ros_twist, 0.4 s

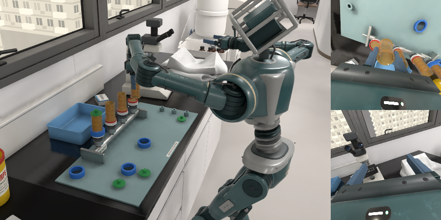R 492 -427 1195, 100 1 -1, 1 -100 1, 110. L 559 155 1077, -1 -2 -100, -40 92 -1, 42. Base. Camera -373 1225 1662, 51 -73 -45, -81 -59 3

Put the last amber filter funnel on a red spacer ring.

right_twist: {linear: {x: 0.000, y: 0.000, z: 0.000}, angular: {x: 0.00, y: 0.00, z: 0.00}}
right_gripper: {position: 0.110}
left_twist: {linear: {x: 0.088, y: -0.062, z: -0.004}, angular: {x: 0.00, y: 0.00, z: 0.00}}
left_gripper: {position: 0.037}
cmd_vel: {linear: {x: 0.000, y: 0.000}, angular: {z: 0.000}}
